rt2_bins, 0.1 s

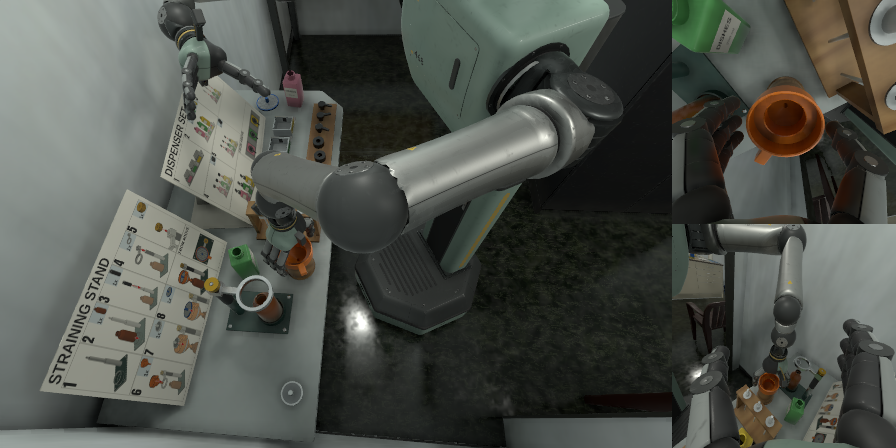R 510 -121 1296, -18 98 -11, 92 21 33, 126, tips 0 -75 145, 23 74 147, 0 74 147, -23 74 147. L 499 71 965, 2 1 -100, -89 -46 -2, 99, tips 0 59 145, 23 -57 147, 0 -57 147, -23 -57 147. Base. Camera 500 471 1794, -13 -45 -88, -92 38 -6

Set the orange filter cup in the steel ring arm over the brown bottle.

0 128 128 128 128 128 128 0 128 128 128 128 128 128 128 128 128 128 128 128 128 128 128 128 128 128 78 128 128 128 128 128 128 128 128 128 128 128 128 128 128 128
